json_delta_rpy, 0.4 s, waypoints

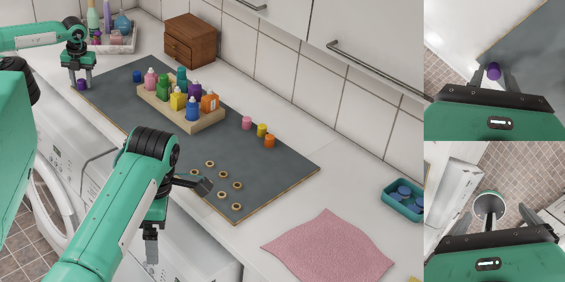R 471 -172 306, 0 0 -100, 0 -100 0, 110. L 101 741 36, 0 0 -100, 100 -9 0, 45. Base. Camera 572 -866 1101, 0 78 -63, 100 3 3

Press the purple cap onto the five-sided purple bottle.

{"right": {"position": {"x": -0.2, "y": -0.1, "z": -0.1}}, "left": {"position": {"x": 0.3, "y": -0.3, "z": 0.0}, "rotation": {"roll": -0.1, "pitch": 0.1, "yaw": 0.0}, "grip": 0.00}}
